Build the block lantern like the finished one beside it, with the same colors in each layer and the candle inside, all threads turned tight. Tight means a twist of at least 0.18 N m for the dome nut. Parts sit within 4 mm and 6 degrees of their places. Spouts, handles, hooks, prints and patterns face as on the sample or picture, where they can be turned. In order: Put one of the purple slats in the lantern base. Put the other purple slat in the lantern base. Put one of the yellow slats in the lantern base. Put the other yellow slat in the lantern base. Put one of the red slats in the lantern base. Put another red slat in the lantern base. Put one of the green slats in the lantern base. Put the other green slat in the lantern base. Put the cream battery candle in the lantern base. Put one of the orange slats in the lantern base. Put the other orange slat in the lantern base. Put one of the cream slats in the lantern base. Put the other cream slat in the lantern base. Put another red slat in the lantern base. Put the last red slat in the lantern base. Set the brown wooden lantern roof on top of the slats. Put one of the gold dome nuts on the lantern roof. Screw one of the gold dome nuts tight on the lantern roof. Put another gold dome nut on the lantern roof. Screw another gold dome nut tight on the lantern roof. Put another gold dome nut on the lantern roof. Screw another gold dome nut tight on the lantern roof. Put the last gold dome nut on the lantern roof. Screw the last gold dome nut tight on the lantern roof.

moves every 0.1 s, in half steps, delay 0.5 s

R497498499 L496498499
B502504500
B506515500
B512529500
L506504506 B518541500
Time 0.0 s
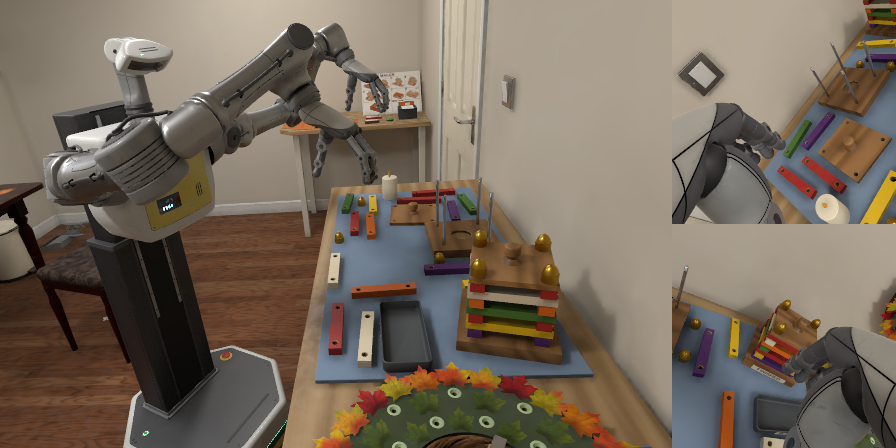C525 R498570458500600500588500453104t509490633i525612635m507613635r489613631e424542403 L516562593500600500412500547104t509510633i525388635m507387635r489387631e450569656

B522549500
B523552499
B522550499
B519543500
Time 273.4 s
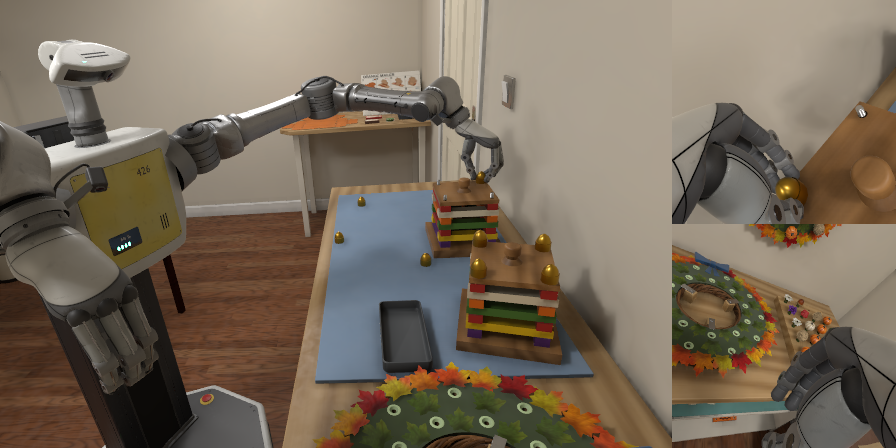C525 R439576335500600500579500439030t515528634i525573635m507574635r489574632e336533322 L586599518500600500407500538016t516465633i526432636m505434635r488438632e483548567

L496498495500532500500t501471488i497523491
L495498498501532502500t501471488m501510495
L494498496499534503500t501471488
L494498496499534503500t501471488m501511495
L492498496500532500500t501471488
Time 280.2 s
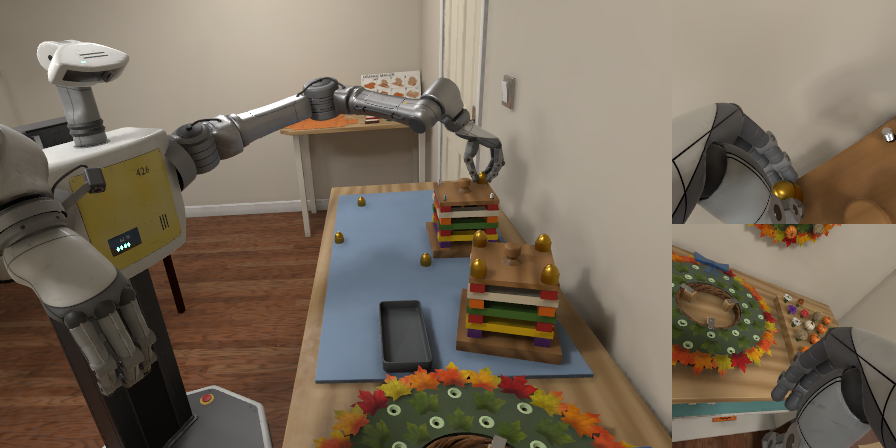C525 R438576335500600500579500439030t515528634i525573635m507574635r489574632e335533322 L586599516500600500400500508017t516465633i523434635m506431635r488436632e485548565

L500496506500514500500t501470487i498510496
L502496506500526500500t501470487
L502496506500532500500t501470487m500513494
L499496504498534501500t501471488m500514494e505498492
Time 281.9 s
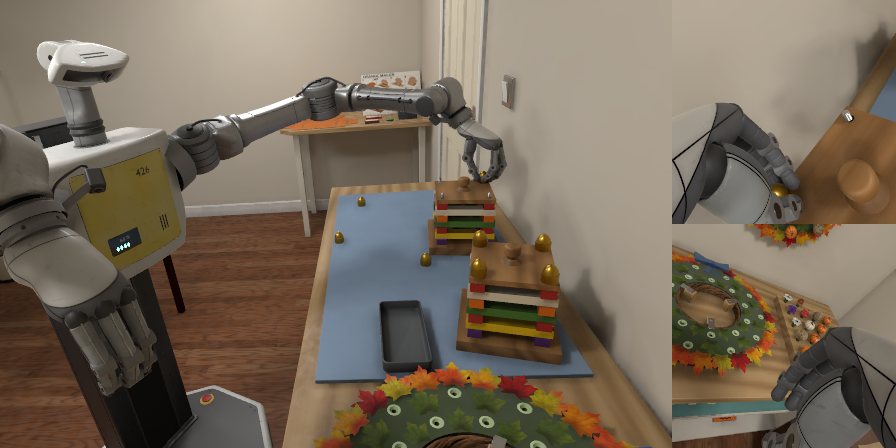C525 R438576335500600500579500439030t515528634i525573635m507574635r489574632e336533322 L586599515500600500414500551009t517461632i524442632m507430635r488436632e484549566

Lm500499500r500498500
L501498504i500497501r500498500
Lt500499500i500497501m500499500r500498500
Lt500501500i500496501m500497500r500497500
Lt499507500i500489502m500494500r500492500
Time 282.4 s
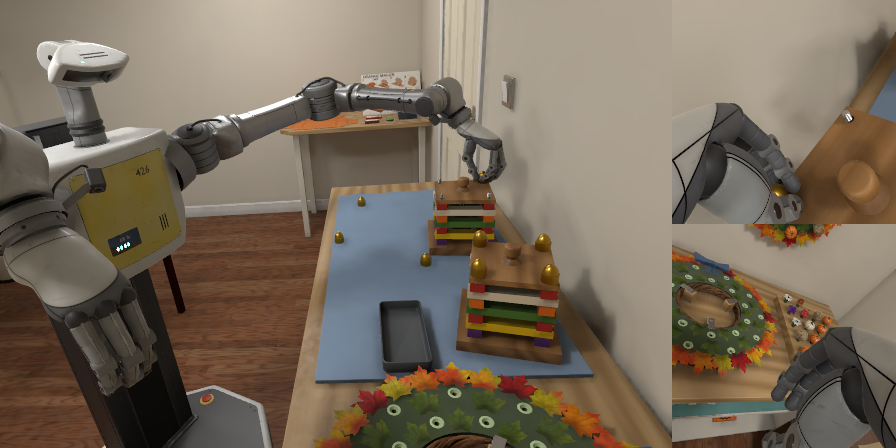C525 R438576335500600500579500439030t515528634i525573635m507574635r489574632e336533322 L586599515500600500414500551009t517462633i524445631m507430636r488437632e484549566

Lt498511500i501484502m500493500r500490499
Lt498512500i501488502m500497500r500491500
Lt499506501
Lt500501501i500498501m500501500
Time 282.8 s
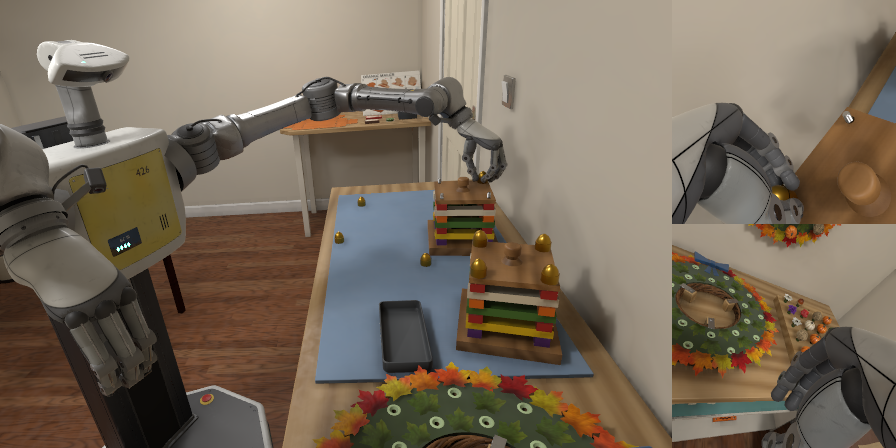C525 R438577335500600500579500439030t515528634i525573635m507574635r489574632e336533322 L586599515500600500414500551014t516464633i524441632m507428636r488435632e484549566

hold
Li500499500
Lt500499500
hold
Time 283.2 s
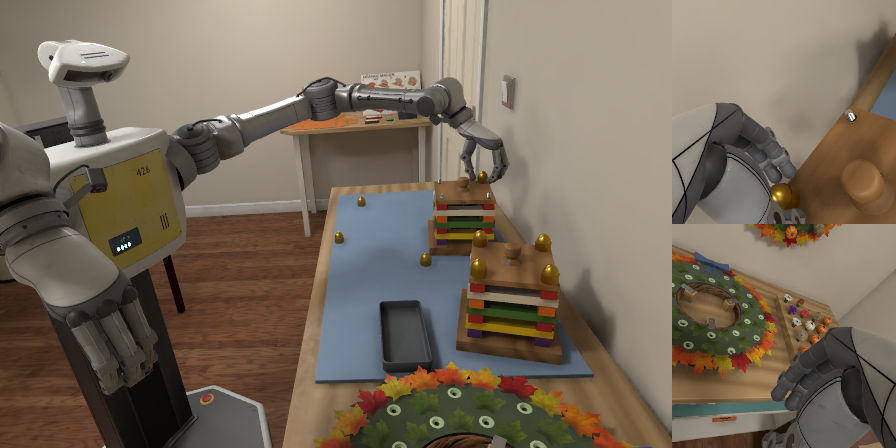C525 R439576335500600500579500439030t515528634i525573635m507574635r489574632e336533322 L586599516500600500414500551035t514475633i524426634m507422636r488425631e484549566

hold
L499482503
L499466503i500499500
L487450492
L471442479501500502500
L451446458
L432456442
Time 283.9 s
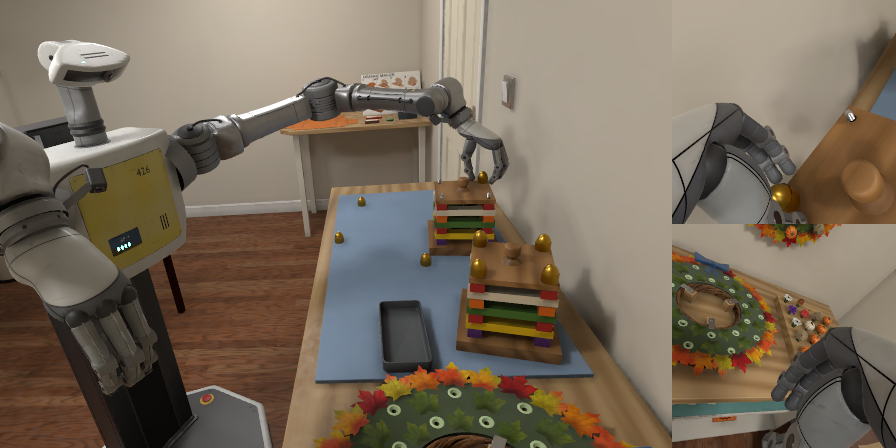C525 R439576335500600500579500439030t515528634i525573635m507574635r489574632e336533322 L587598516500600500414500551036t514475634i525424635m507423636r488423632e484549566

L422470432500502500500
L420480431e487482511
L420494431e490486508
L422510431498502501500e495494504
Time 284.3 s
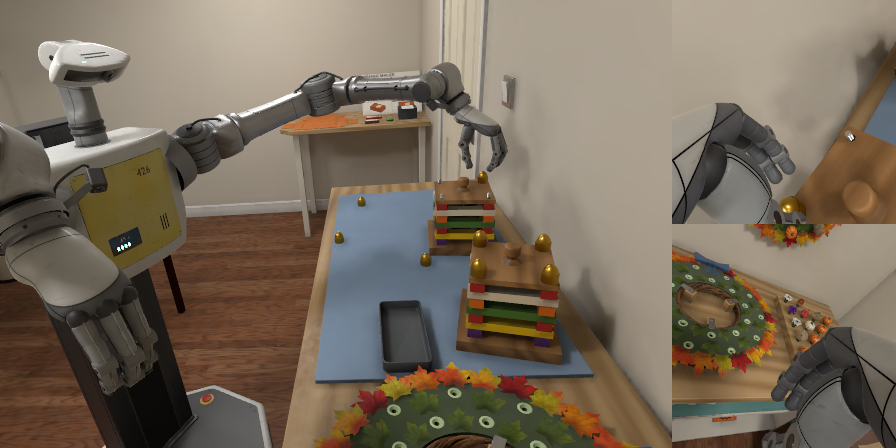C525 R439576335500600500579500439030t515528634i525573635m507574635r489574632e336533322 L581587511500600500414500551037t514475634i525423635m507423636r488423632e482545567

L425528434
L429544440499502503500
L439564450
L451580458501502502500
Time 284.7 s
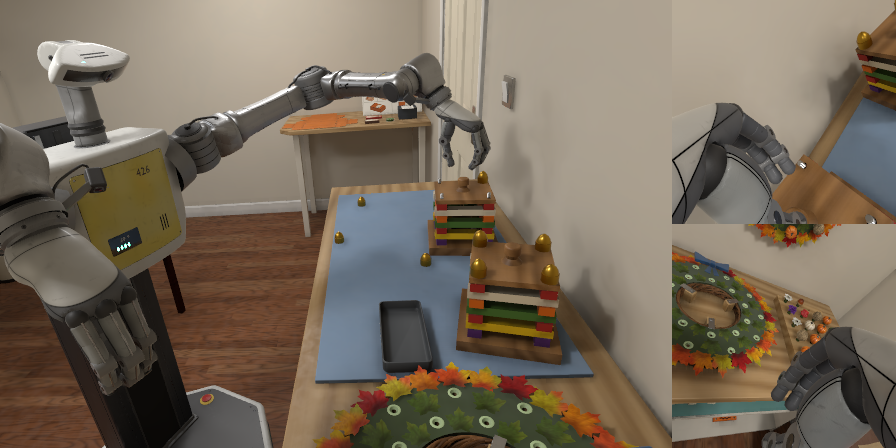C525 R438576335500600500579500439030t515528634i525573635m507574635r489574632e336533322 L565583496501600500414500551037t514475634i525423635m507423636r488423632e478541571

L463592469500504500500
L473596478
L481592488
L489580493
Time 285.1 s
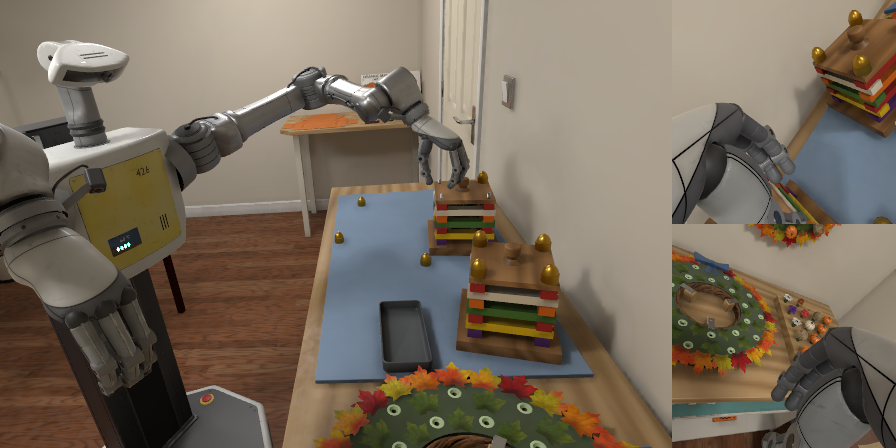C525 R438576335500600500579500439030t515528634i525573635m507574635r489574632e336533322 L550593483500600500415500552037t514475634i525423635m507423636r488423632e479543572

L495558498e510524492
L496538501
L496518501
L498506501
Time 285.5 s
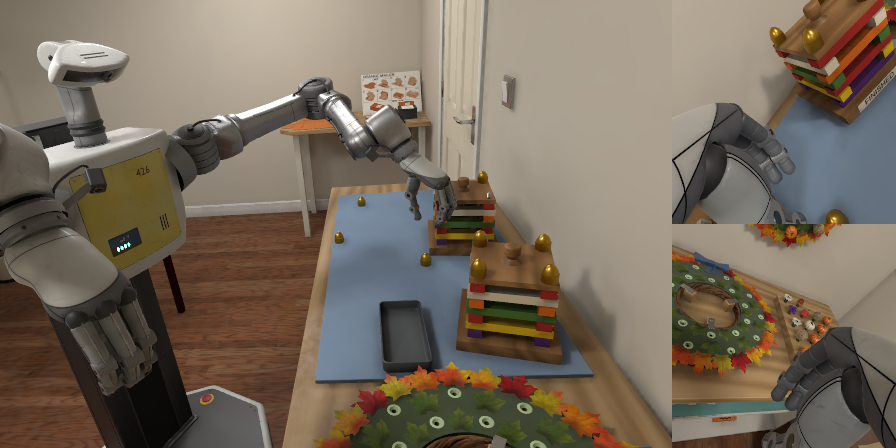C525 R439577335500600500579500439030t515528634i525573635m507574635r489574632e336533322 L544613478500600500416500554037t514475634i525423635m507423636r488423632e481551571

hold
hold
hold
hold
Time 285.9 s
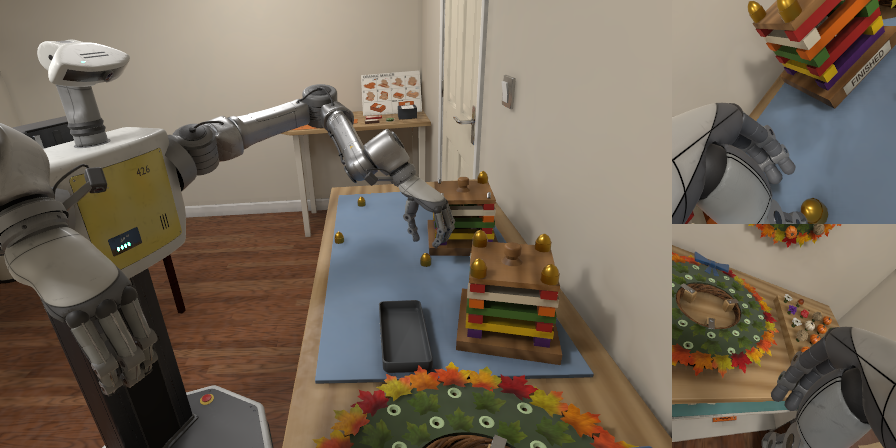C525 R439577335500600500579500439030t515528634i525573635m507574635r489574632e336533322 L543622478500600500416500554037t514475634i525423635m507423636r488423632e482555570

hold
L499498503
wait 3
L498510501
L497524503
L497530503
L498530501
L498530501
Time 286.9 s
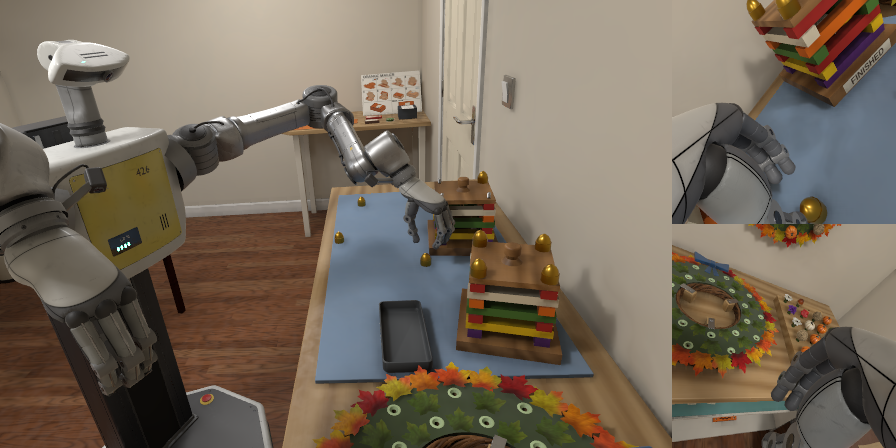C525 R438576335500600500579500439030t515528634i525573635m507574635r489574632e336533322 L544622478500600500416500554037t514475634i525423635m507423636r488423632e482555570

L499528503t500498500i500501500m500502500r500503500
L499526503500502500500t501495500i500504500m500506500r500506500
L498520501t501492500i500508500m500509500r500509500
L496512499t502491500i500510500m500506500
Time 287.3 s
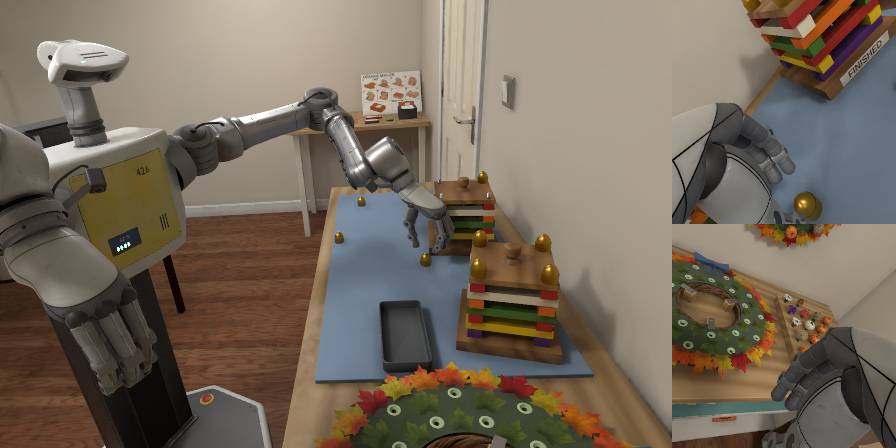C525 R439576335500600500579500439030t515528634i525573635m507574635r489574632e336533322 L543627478500600500416500554037t514475634i525423635m507423636r488423632e483557570

Lt501496500i500504500m500506500r500506499
L498498501t500502500i500502500m500501500
Lt500494498i500502499m500503498r500504500
Lt501486496i499506498m500504498
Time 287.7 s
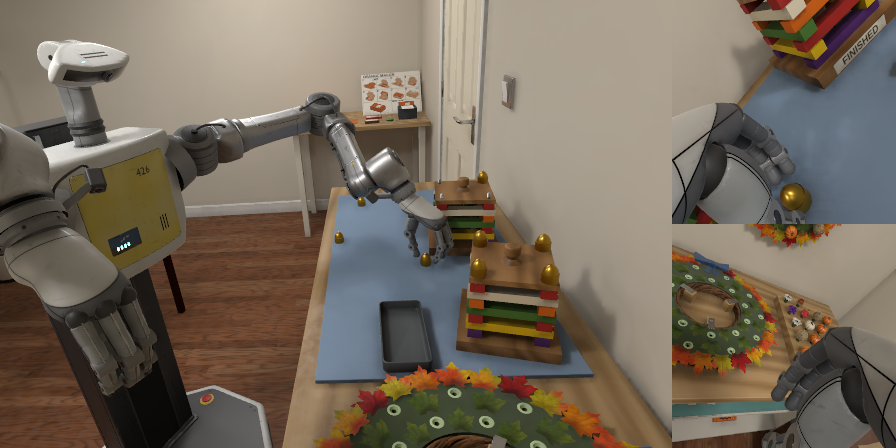C525 R439576335500600500579500439030t515528634i525573635m507574635r489574632e336533322 L544634478500600500416500554030t515472634i525426635m507427636r488427632e483561570

Lt502481495i499508498m500505498
L498496501t501483495i499508498
L498482501t501484495m500507497
L498466501t501485495i499509497
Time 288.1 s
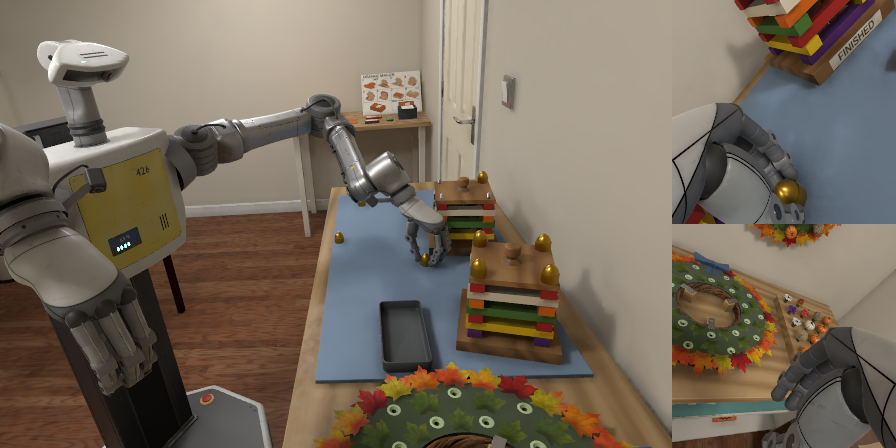C525 R438576335500600500579500439030t515528634i525573635m507574635r489574632e336533322 L543635478500600500416500554022t515469635i525431635m507431636r488434631e483561570

L498442501t501485495
L499420503t501485495e494460502
L502400506t501485496e491448503
L505392507t501485496e490450502
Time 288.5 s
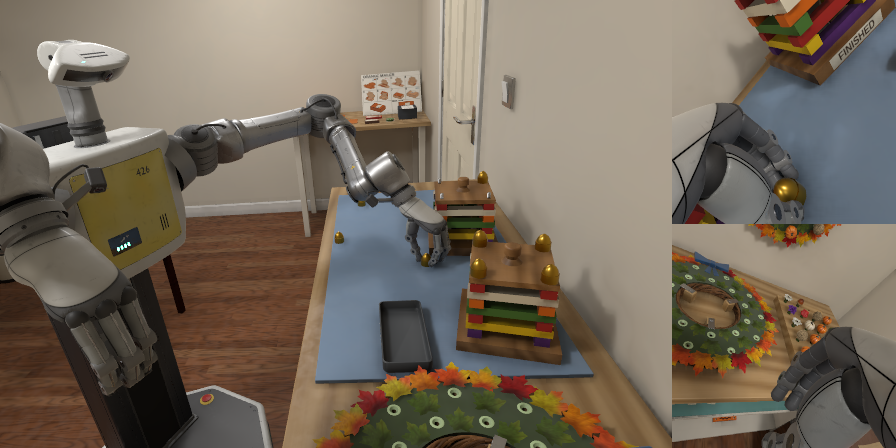C525 R439576335500600500579500439030t515528634i525573635m507574635r489574632e336533322 L543635478500600500416500554019t516466634i525432635m507431636r488437632e483561570

L507392512t501485496e488454502
L511392517t501484495
L518396527500498500500t501484495
L527406535t501484495
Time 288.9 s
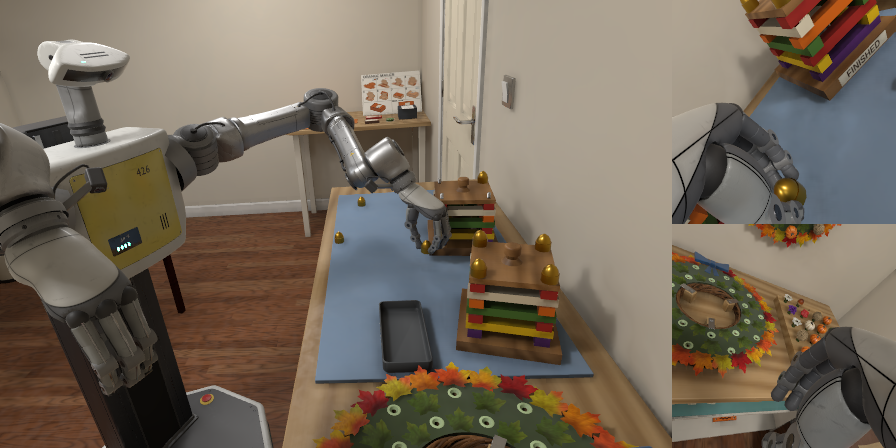C525 R439576335500600500579500439030t515528634i525573635m507574635r489574632e336532322 L544624478500600500416500554019t516466634i525432635m507431635r488437632e482556571

L537432548t501484495
L541460555t501484495
L534488547t501484495
L524504532t501484495
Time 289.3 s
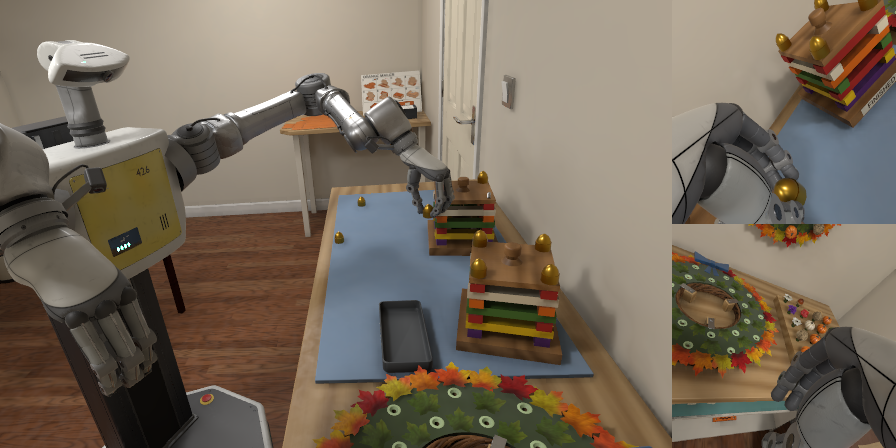C525 R438576335500600500579500439030t515528634i525573635m507574635r489574632e336533322 L545601481500600500416500554019t516466634i525432635m507431635r488437632e479545572

L510506516t501484495
Lt501484495
Lt501484495
Lt501484495
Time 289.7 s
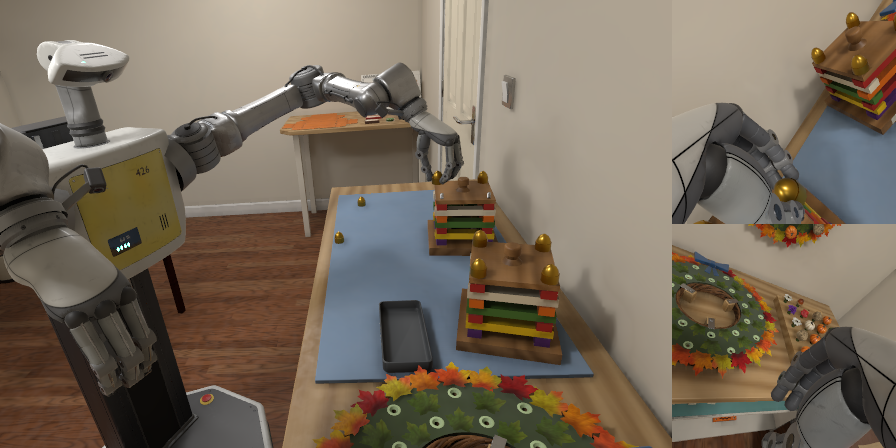C525 R438576335500600500579500439030t515528634i525573635m507574635r489574632e336533322 L553586490500600500416500554019t516466634i525432635m507431635r488437632e476541574

L498500501t501484495
L496510501t501484495m500507498
L494520502t501484495
L494528502t501484495
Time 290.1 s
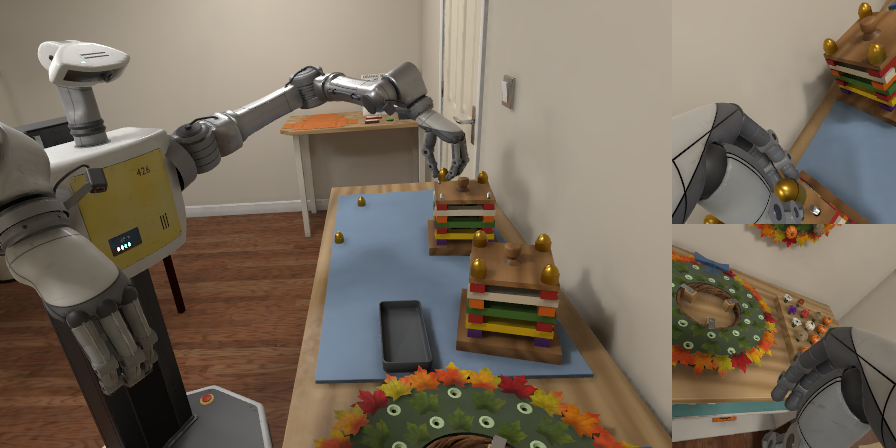C525 R439576335500600500579500439030t515528634i525573635m507574635r489574632e336533322 L556587494500600500416500554019t516466634i525432635m507431635r488437632e475541575

L496532501t501485495
L496524501t501485495
L496518499t501485495
L497512499t501485495
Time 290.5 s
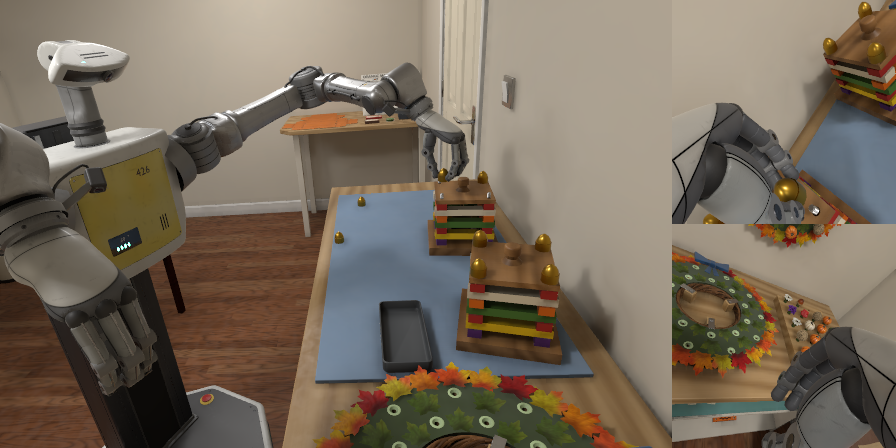C525 R439576335500600500579500439030t515528634i525573635m507574635r489574632e336533322 L556588494500600500416500554019t516466634i525432635m507431635r488437632e475541575

L498510501t501485495
L498510501t501485495e504498494
L496510501t501485495
L498504501t501485495
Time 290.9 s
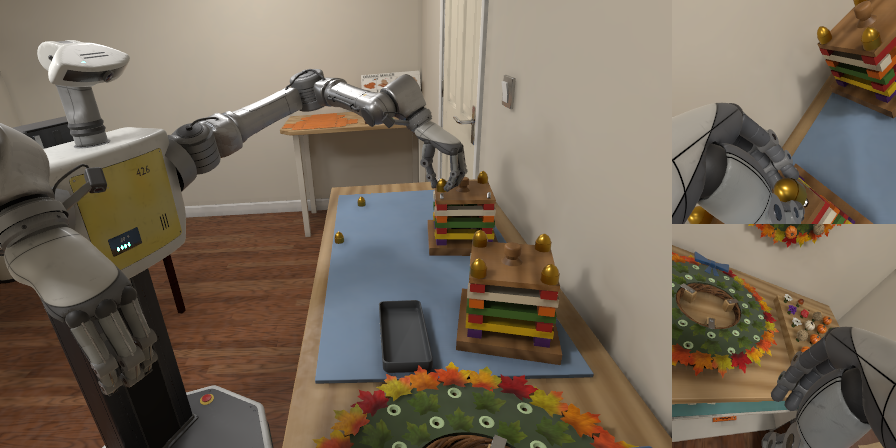C525 R439576335500600500579500439030t515528634i525573635m507574635r489574632e336533322 L556594495500600500416500554019t516466634i525432635m507431636r488437632e475543576

L498502501t501485495m499507497
Lt501484496
Lt501484496
L498500501500504500500t501484496
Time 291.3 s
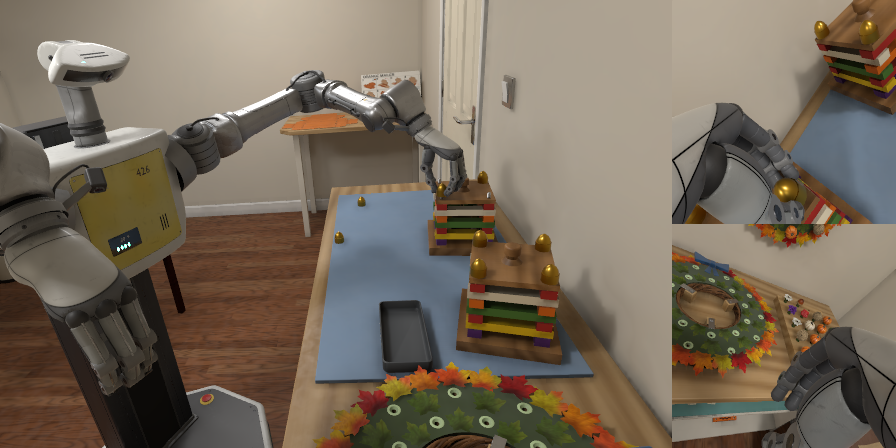C525 R439576335500600500579500439030t515528634i525573635m507574635r489574632e336533322 L556597495500600500416500554019t516466634i525432635m507431636r488437632e476544576

L498500501500520500500t501484495
L498500501500542500500t501484495
L498500501500566500500t501485495
L498500501500582500500t501485496
L500500500500592500500t501485496
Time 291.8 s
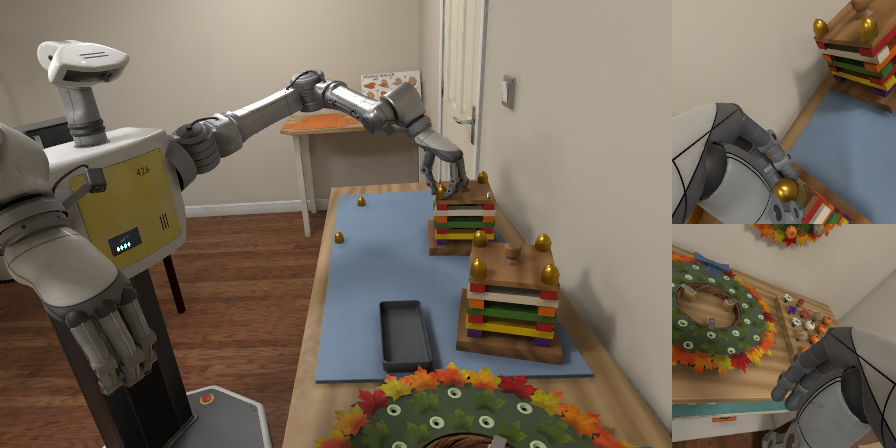C525 R438576335500600500579500439030t515528634i525573635m507574635r489574632e336533322 L556598495500600500416500554018t516466634i525433635m506432635r488437632e475544576

L500500500500598500500t501485496
L500500500500600500500t501484495
L500500500501596502500t501484495e557530411
L497500499501586502500t501484495
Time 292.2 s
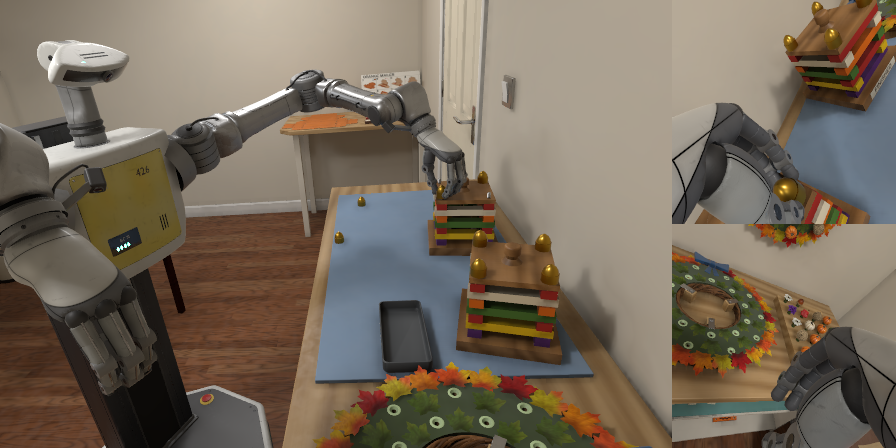C525 R438576335500600500579500439030t515528634i525573635m507574635r489574632e336533322 L556598495500600500441500581018t516466634i525433635m506432635r488437632e477545574

L497500499502572499500t501488496i499507498m500505498
L497500499502548499500t500495499i499502500m500502500
L497500499503526501500t500499500i500499500m500499500
Lt500499500r500499500
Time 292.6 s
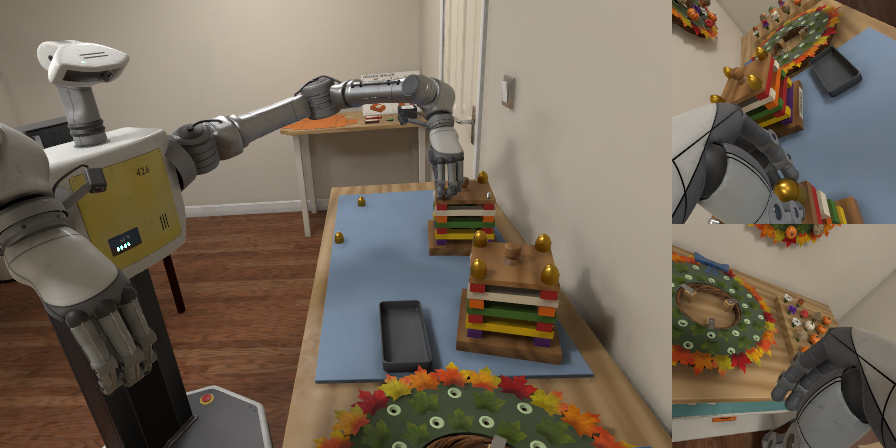C525 R438576335500600500579500439030t515528634i525573635m507574635r489574632e336533322 L556598495501600500500500600018t516467634i525433635m506432635r488437632e485550565

Lt500499500i500499500m500499500r500498500
L498500501502500499500t500500499i500498500m500498500r500498500
Lt500501499i500497500m500497500r500497500
Lt499506499i500493500m500494500r500492500
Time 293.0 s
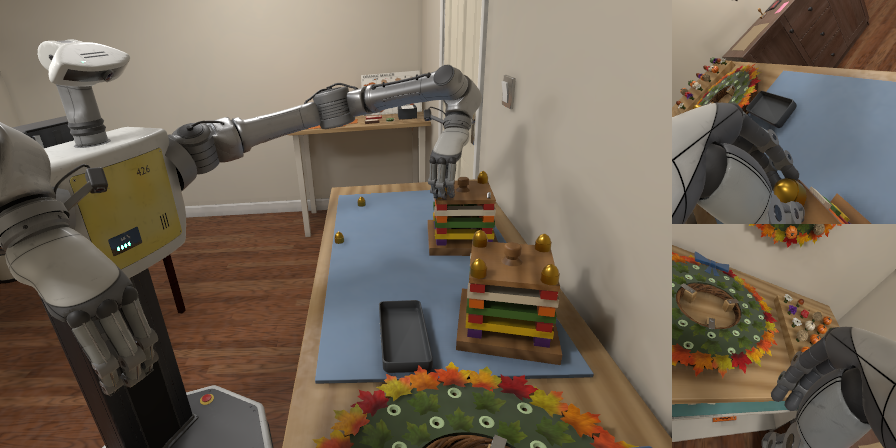C525 R439577335500600500579500439030t515528634i525573635m507574635r489574632e336533322 L556598495500600499552501586020t516468634i525433635m506432635r488437632e494553549

Lt499507500m500494500r500490500
Lr500491500
Lt500501500i500498500
L496498501500492500500
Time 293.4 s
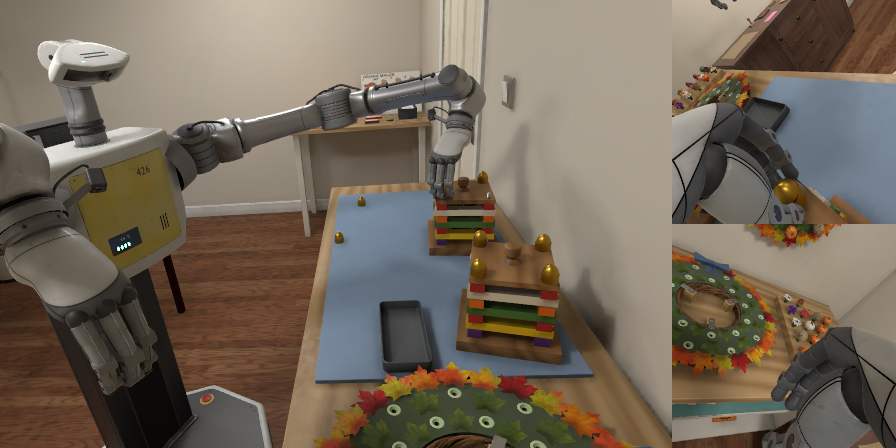C525 R439576335500600500579500439030t515528634i525573635m507574635r489574632e335533322 L556598494500600499554501584023t515469634i525431635m506430635r488435632e494554548

L496498499500478500500t500499500e489494521
L496498501500450500500
L496496501502418499500
L497496503499398498500e446472592
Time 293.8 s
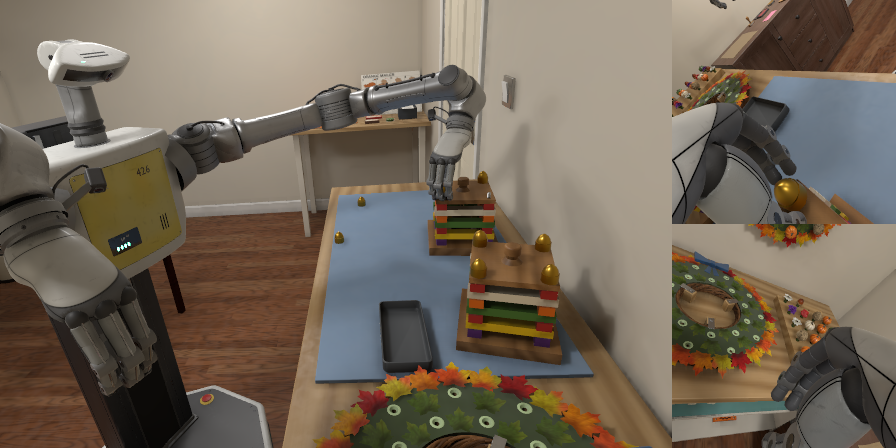C525 R438576335500600500579500439030t515528634i525573635m507574635r489574632e335533322 L556599494500600500554500584036t514476634i525424635m506423635r488424632e494554548

L497496503497392499500
L498498501497394499500
L497498499499400498500
L497498499499406496500
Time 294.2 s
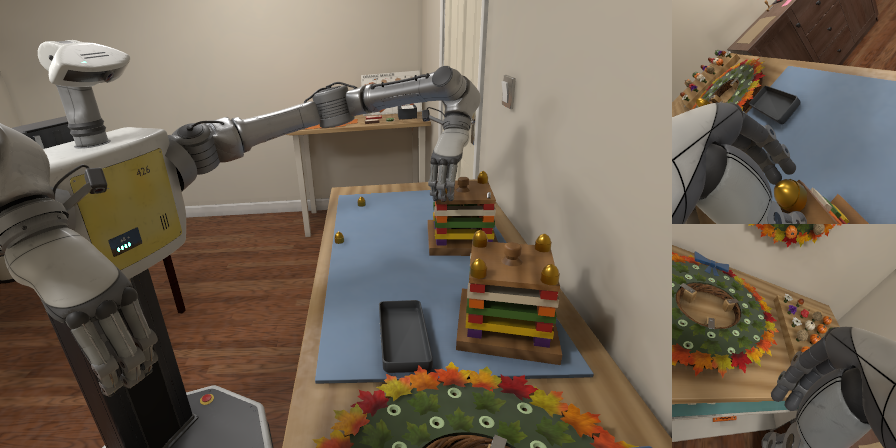C525 R439577335500600500579500439030t515528634i525573635m507574635r489574632e335533322 L556599494500600501529499596036t514475634i525423635m506423635r488423632e488551559

L497496497499406496500
L497496499497406497500
L499498498499400498500e518500479
L500498500499392498500m501501500r500501500
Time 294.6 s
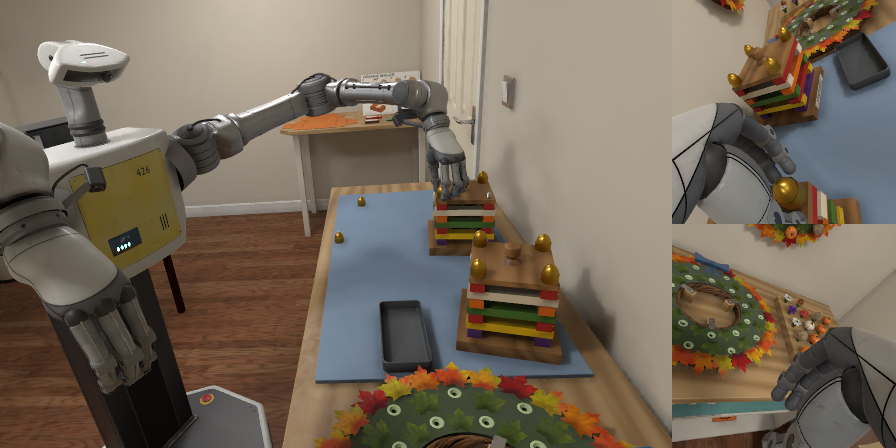C525 R438576335500600500579500439030t515528634i525573635m507574635r489574632e336533322 L556599495499600501454498589036t514475634i525423635m506423635r488423632e478545573

L500496500501390497500t500497500i500503500m501504500r500505500
L498498501502390499500t501494500i500507500m500508500r500508500e554508421
L497498499502404499500t501491500i500509500m500510500r500506500
L497496499504428499500t501492500i500504500m500505500r500506500
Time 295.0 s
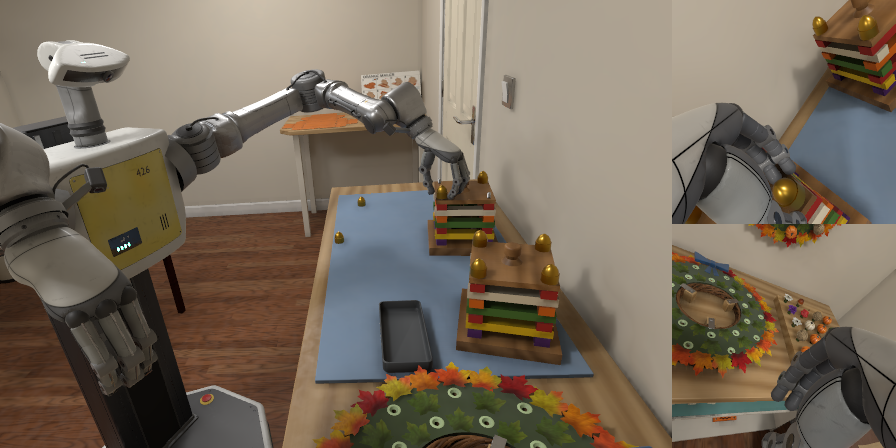C525 R438576335500600500579500439030t515528634i525573635m507574635r489574632e336533322 L556599495499600500407499537036t514475634i525423635m506423635r488423632e477544574

L498496501504458499500t500498500i499504500r500505500
L498496501502482499500t500498499i499502500m500502499r500505500
L499496503502510499500t500491497i499505498m500505498
L498498501500536500500t501487496i499506498e489496521
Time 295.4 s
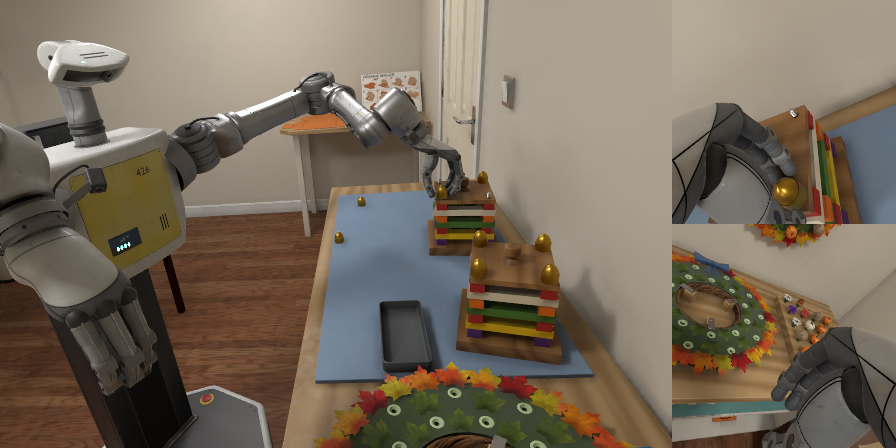C525 R439577335500600500579500439030t515528634i525573635m507574635r489574632e336533322 L556599495499600499405499468029t515472634i525427635m507427635r488428632e484545564

L498498501500564500500t501490497i499505498
L498496501500588500500t501489498i499506499m500504499r500502500
L498496501500600500500t500488497i500507498m500505498
L498498501498604501500t501487496i500508498e458492555
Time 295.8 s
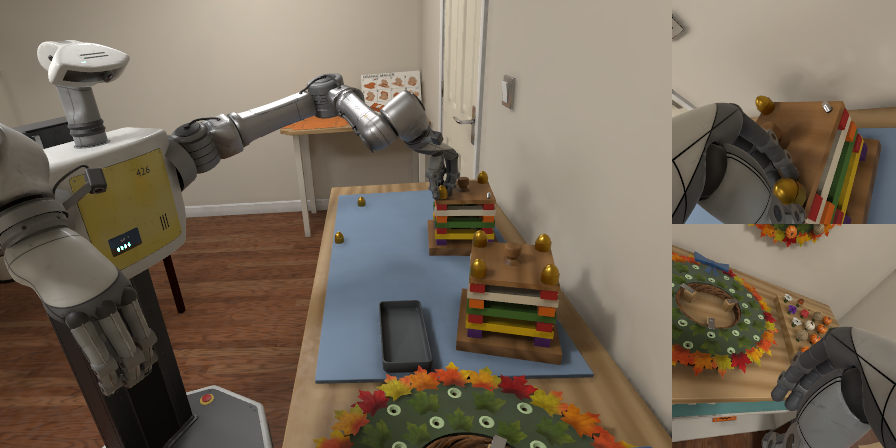C525 R439577335500600500579500439030t515528634i525573635m507574635r489574632e336533322 L556598494500600500422500437021t515469634i525431636m507432636r488435632e488545557

L497498499498602501500t501485495i499509497m499506498
L497496499497602499500t501485495
L497496499497598499500t501485496m500506498
L498498501498594501500t501485496
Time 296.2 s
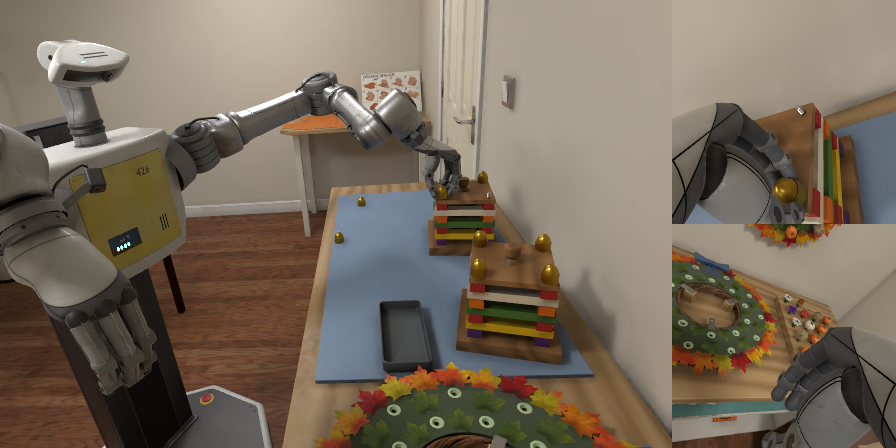C525 R438576335500600500579500439030t515528634i525573635m507574635r489574632e336533322 L556599494500600501403500476020t516467634i524432635m507432635r488437632e483545565

L498498501500594500500t500485496
L497496499500598500500t500485495m500505498
L497496499500600500500t500485495
L496498499499602503500t500484495e560528419
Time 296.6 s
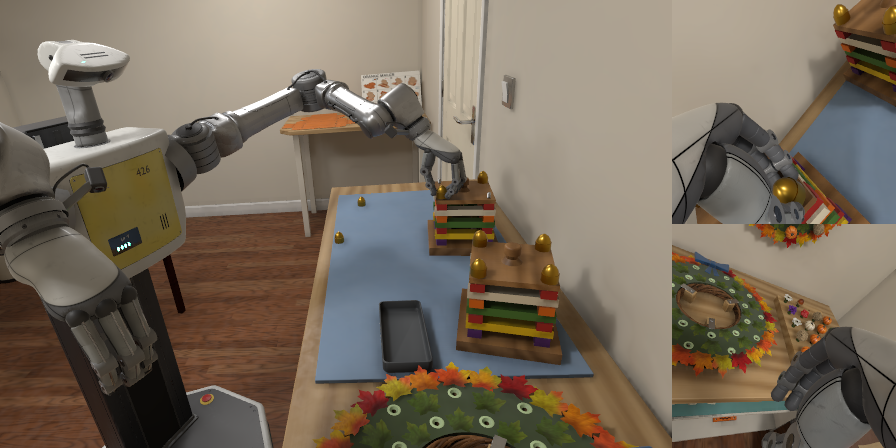C525 R439576335500600500579500439030t515528634i525573635m507574635r489574632e336533322 L556599495499600501413499550019t516467634i525432635m506433635r488438632e476543575

L496496499501598502500t500484495
L495496498501588502500t500485496
L493496498503568501500t500491498i500505499m500503499
L493496498503542501500t500498500i500501500m500501500
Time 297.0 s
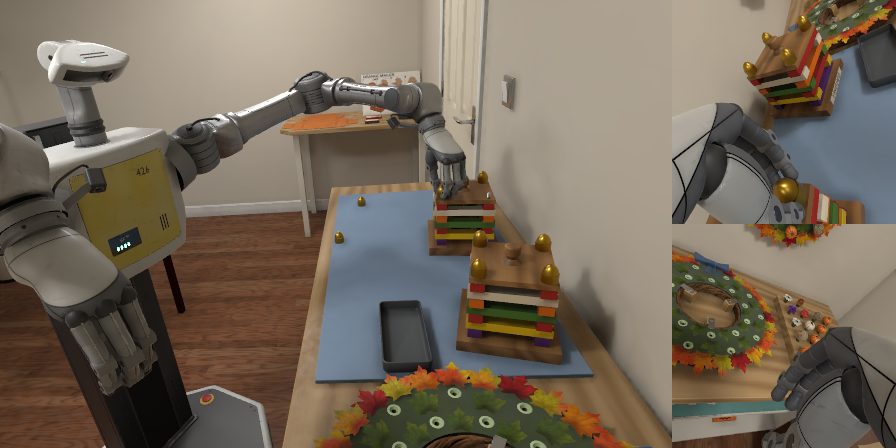C525 R438576335500600500579500439030t515528634i525573635m507574635r489574632e336533322 L556599495500600501467499594019t516468634i525432635m507433635r488438632e480546571

L494496500503520501500t500500499i500499500m500499500r500499500
hold
Lt500499500i500498500m500498500r500498500
Lt500499500i500498500m500498500r500498500
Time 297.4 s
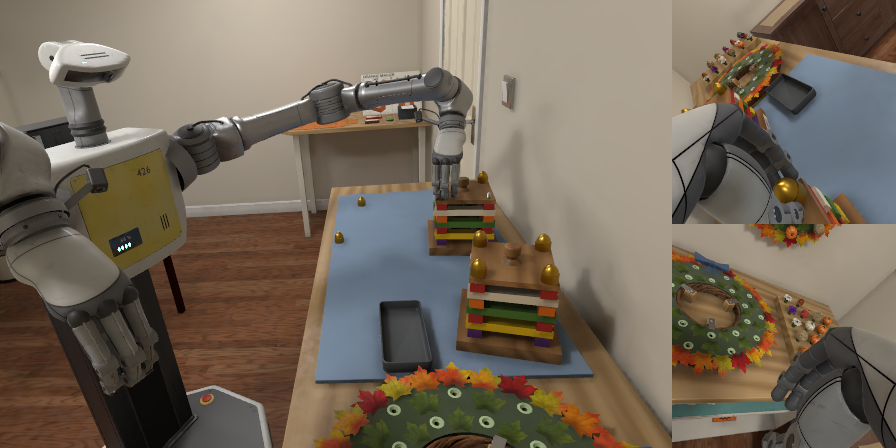C525 R439576335500600499579500439030t515528634i525573635m507574635r489574632e336533322 L556599495500600499541501591019t516468634i525433635m507433635r488438632e492552552

Lt500502500i500495500m500495500r500496500
Lt499505500i500494500m500492500r500491500
Lt499506500i500495500r500490500
Lt499503500r500491500
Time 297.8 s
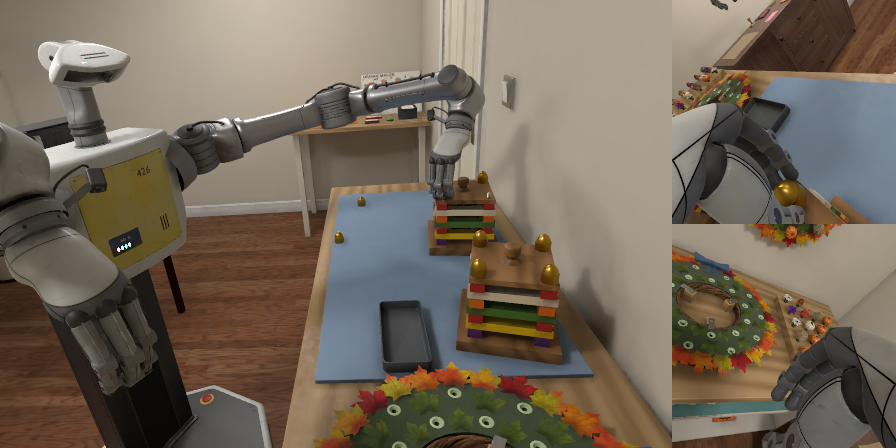C525 R438576335500600500579500439030t515528634i525573635m507574635r489574632e335533322 L556598494500600499554501584023t515471634i525432635m507432635r488437632e494553548

hold
Lt500499500i500499500
L496500501
hold
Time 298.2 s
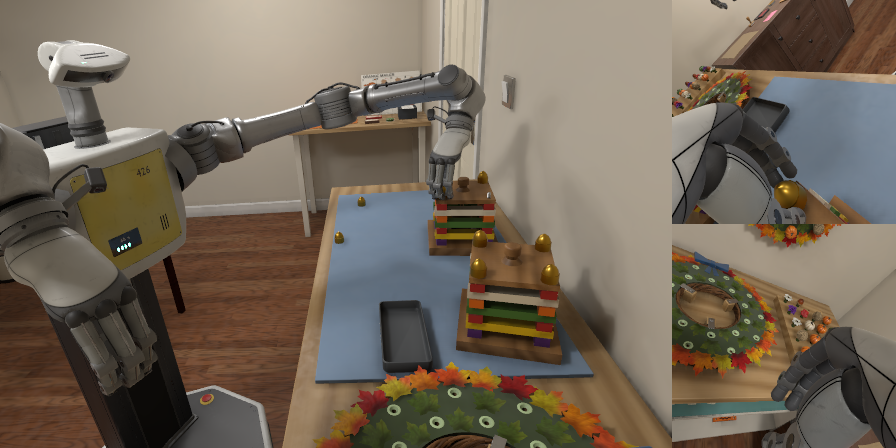C525 R438576335500600500579500439030t515528634i525573635m507574635r489574632e335533322 L556598494500600500554501584033t515474634i525426635m507425635r488430632e494553548

hold
L498498501500490500500
L498498501500474500500
L499498503499446498500e474486556
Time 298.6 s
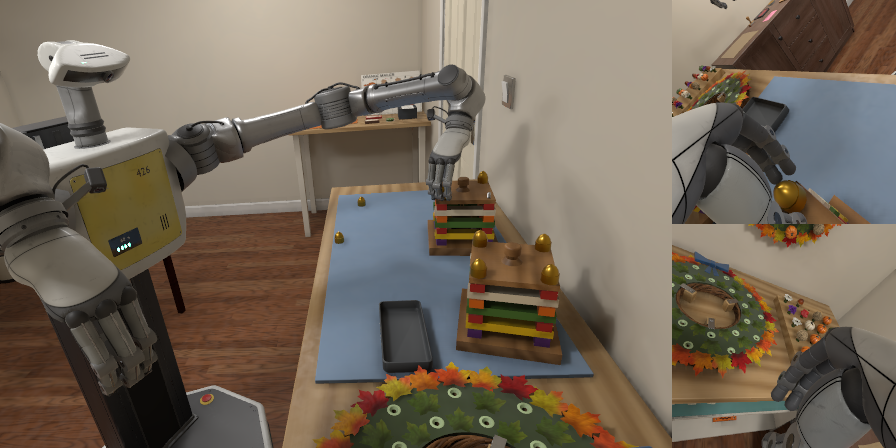C525 R439576335500600500579500439030t515528634i525573635m507574635r489574632e335533322 L556598494500600500554500584036t514476634i525424635m507423635r488423632e494553548

L499498503499418498500
L497496503500402500500
L496496501499400498500
L497498499497402499500e453466558
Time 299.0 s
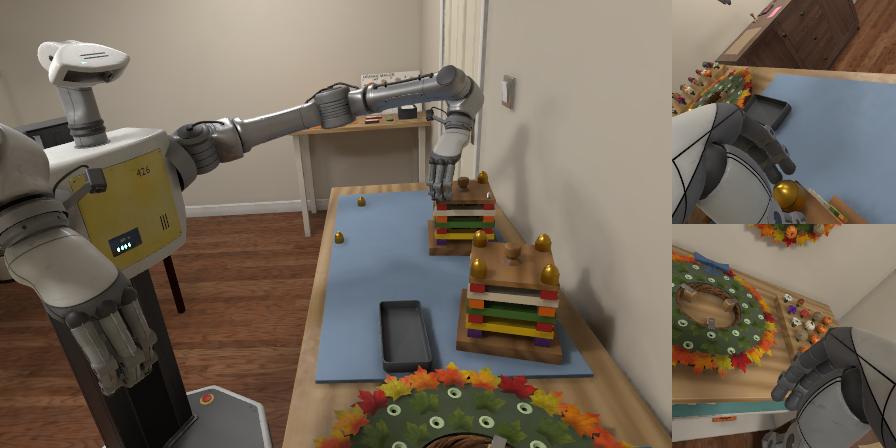C525 R439577335500600500579500439030t515528634i525573635m507574635r489574632e336533322 L556599494499600500549500587036t514475634i525423635m507423635r488423632e493553549

L497498499497402499500
L497498499499404498500
L495498498499408496500
L497498499499408496500
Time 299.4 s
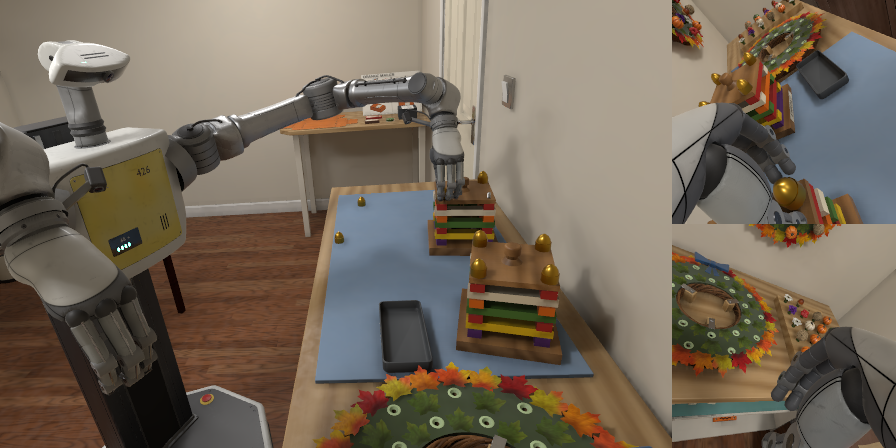C525 R438576335500600500579500439030t515528634i525573635m507574635r489574632e335533322 L556599495499600501490499599036t514475634i525423635m507423635r488423632e485548564

L497498499499404498500
L499498498499400498500
L500498500501398497500e540504447
L500498500502400499500t500497500i500502500m500504500r500504500
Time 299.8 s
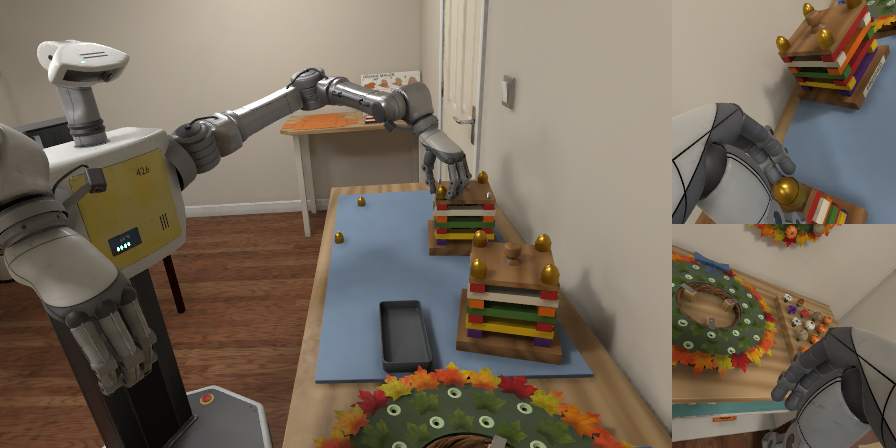C525 R438577335500600500579500439030t515528634i525573635m507574635r489574632e336533322 L556599495499600501422499562036t514475634i525423635m507423635r488423632e476542575

L498496501502400499500t501493500i500506500m500507500r500508500
L497496499502410499500t501491500i500509500m500510500
L497496499504430499500t501494500i500509500m500505500r500506500e535498432
L498496501504454499500t500502500i500504500m500505500r500505500
